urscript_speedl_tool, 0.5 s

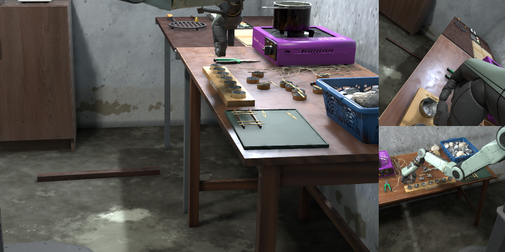R 103 422 1994, 0 100 3, -8 -3 100, 0, tips 22 46 129, 25 65 131, 8 53 85, -13 49 76. Camera 480, 0 31 95, 100 -1 0

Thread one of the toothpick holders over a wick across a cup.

speedl(in_tool([0.000, 0.003, 0.007, -0.01, 0.00, 0.02]), a=5)
rq_move(255)
set_thumb([0.000, 0.000, 0.000])
set_index([0.000, 0.000, 0.000])
set_middle([0.000, 0.000, 0.000])
set_ring([0.000, 0.000, 0.000])
